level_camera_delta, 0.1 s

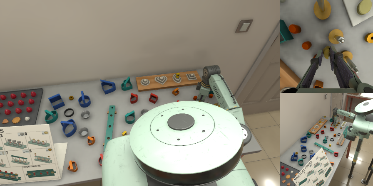R 393 931 742, 0 100 0, -34 0 -94, 21. Base. Camera 969, 1 76 65, 100 -1 0

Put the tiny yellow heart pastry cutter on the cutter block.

R500502500500501500490 B500500500
